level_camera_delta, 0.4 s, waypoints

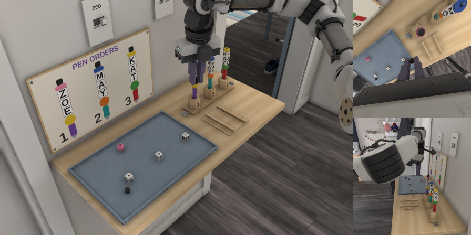R 51 509 764, -1 100 0, 90 1 44, 12. Camera 670, 0 65 76, 100 1 0

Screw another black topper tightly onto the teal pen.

R546472592500442499497
